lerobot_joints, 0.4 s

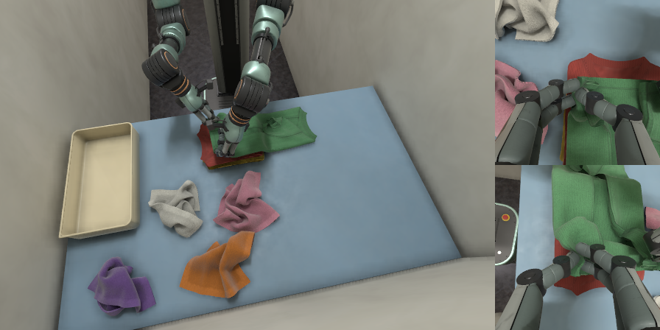R joints 24 -9 88 20 -104 -3, 557 -74 96, 10 46 -88, 97 17 20, 0, tips 0 -6 145, 12 6 147, -12 9 145. L joints 57 -18 29 12 -73 21, 679 -53 97, 14 -42 -90, -98 -17 -8, 0, tips 0 5 141, 12 -5 144, -12 -8 145. Torso joints 701. Base. Camera 1029 4 760, -40 3 -92, 8 100 0
{"right_j1.pos": 24.2, "right_j2.pos": -8.8, "right_j3.pos": 87.9, "right_j4.pos": 19.7, "right_j5.pos": -103.6, "right_j6.pos": -3.4, "right_grip.pos": 0, "right_thumb_x.pos": 0.0, "right_thumb_y.pos": -5.5, "right_thumb_z.pos": 144.6, "right_index_x.pos": 11.5, "right_index_y.pos": 5.6, "right_index_z.pos": 146.8, "right_middle_x.pos": -11.5, "right_middle_y.pos": 9.3, "right_middle_z.pos": 145.3, "left_j1.pos": 57.0, "left_j2.pos": -18.4, "left_j3.pos": 29.5, "left_j4.pos": 12.4, "left_j5.pos": -73.2, "left_j6.pos": 21.2, "left_grip.pos": 0, "left_thumb_x.pos": 0.0, "left_thumb_y.pos": 5.4, "left_thumb_z.pos": 141.4, "left_index_x.pos": 11.5, "left_index_y.pos": -5.1, "left_index_z.pos": 143.5, "left_middle_x.pos": -11.5, "left_middle_y.pos": -7.9, "left_middle_z.pos": 144.8, "t1.pos": 701.1, "forward.pos": 0.0, "left.pos": 0.0, "turn_left.pos": 0.0}

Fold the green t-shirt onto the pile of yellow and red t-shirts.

{"right_j1.pos": 24.2, "right_j2.pos": -9.1, "right_j3.pos": 87.9, "right_j4.pos": 19.3, "right_j5.pos": -103.7, "right_j6.pos": -3.4, "right_grip.pos": 0, "right_thumb_x.pos": 0.0, "right_thumb_y.pos": 22.3, "right_thumb_z.pos": 126.1, "right_index_x.pos": 11.5, "right_index_y.pos": -18.5, "right_index_z.pos": 132.7, "right_middle_x.pos": -11.5, "right_middle_y.pos": -11.4, "right_middle_z.pos": 135.0, "left_j1.pos": 56.5, "left_j2.pos": -18.3, "left_j3.pos": 30.5, "left_j4.pos": 12.4, "left_j5.pos": -73.7, "left_j6.pos": 21.1, "left_grip.pos": 0, "left_thumb_x.pos": 0.0, "left_thumb_y.pos": -14.5, "left_thumb_z.pos": 129.4, "left_index_x.pos": 11.5, "left_index_y.pos": 9.5, "left_index_z.pos": 136.2, "left_middle_x.pos": -11.5, "left_middle_y.pos": 10.6, "left_middle_z.pos": 135.4, "t1.pos": 701.1, "forward.pos": 6.6, "left.pos": -41.5, "turn_left.pos": 0.0}
